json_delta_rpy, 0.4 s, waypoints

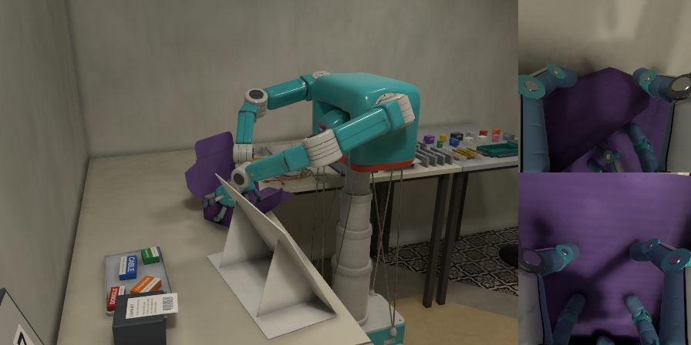R 468 0 835, 0 0 -100, 10 100 0, 65, tips 0 -40 123, 39 0 123, 0 39 123, -38 0 123. L 584 51 871, 34 -57 -75, 90 -4 43, 86, tips 0 42 123, 42 0 123, 0 -57 123, -42 0 123. Base. Camera 888 1508 1538, -28 -90 -34, -95 31 -1

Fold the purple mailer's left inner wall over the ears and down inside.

{"right": {"position": {"x": -5.6, "y": -0.1, "z": -13.7}, "rotation": {"roll": -1.2, "pitch": 0.6, "yaw": 0.4}, "grip": 0.67, "thumb": {"thumb_x": 0.0, "thumb_y": 0.5, "thumb_z": 0.3}, "index": {"index_x": 12.1, "index_y": 0.0, "index_z": 1.3}, "middle": {"middle_x": 0.0, "middle_y": 19.4, "middle_z": 1.3}, "ring": {"ring_x": -0.9, "ring_y": 0.0, "ring_z": 0.4}}, "left": {"position": {"x": 7.3, "y": -3.6, "z": 0.2}, "rotation": {"roll": 0.3, "pitch": 0.4, "yaw": 0.0}, "grip": 0.55, "thumb": {"thumb_x": 0.0, "thumb_y": 0.2, "thumb_z": 0.0}, "index": {"index_x": 0.4, "index_y": 0.0, "index_z": 0.0}, "middle": {"middle_x": 0.0, "middle_y": 16.7, "middle_z": -0.1}, "ring": {"ring_x": -0.4, "ring_y": 0.0, "ring_z": 0.0}}, "base": {"forward": -0.1, "left": 0.0, "turn_left": 0.0}}
